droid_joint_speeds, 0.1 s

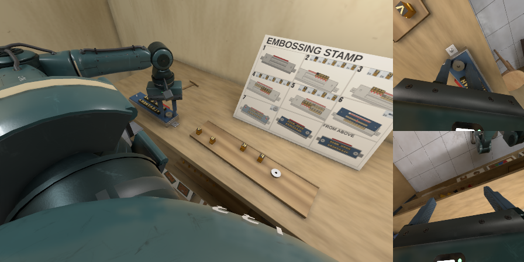R joints 40 112 -14 123 -60 103 -153, 260 -404 257, 0 0 -100, 0 100 0, 110. L joints 101 101 -106 115 86 -86 67, 306 482 45, 0 0 -100, -79 61 0, 34. Torso joints 334. Base. Head 49 47. Camera 81 60 442, 45 52 -73, 76 -65 0

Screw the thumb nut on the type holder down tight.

[0.00, 0.00, 0.00, 0.00, 0.00, 0.00, 0.00, 0.00, 0.22, 0.01, -0.18, -0.02, -0.01, -0.05, 1.94, 0.69, 0.000, 0.000, 0.000, 0.00, 0.00, 0.00]
